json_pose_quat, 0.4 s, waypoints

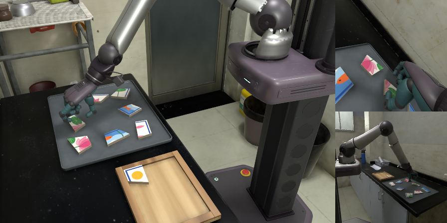R 643 -91 41, 16 -2 -99, 91 40 14, 30, tips 16 16 107, 16 78 107, 6 44 74, -10 40 66, -22 39 59. Base. Camera 577 775 623, -22 -80 -56, -96 27 -1
{"arm": {"position": [0.643, -0.091, 0.041], "rotation": [0.072, 0.548, 0.833, 0.034], "gripper": 0.030, "thumb": [0.016, 0.016, 0.107], "index": [0.016, 0.078, 0.107], "middle": [0.006, 0.044, 0.074], "ring": [-0.010, 0.040, 0.066], "little": [-0.022, 0.039, 0.059]}, "base": [0.000, 0.000, 0.000]}

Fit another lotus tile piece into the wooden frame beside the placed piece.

{"arm": {"position": [0.657, -0.121, 0.031], "rotation": [0.015, 0.543, 0.840, 0.005], "thumb": [0.016, 0.015, 0.107], "little": [-0.021, 0.039, 0.059]}, "base": [0.000, 0.001, 0.000]}
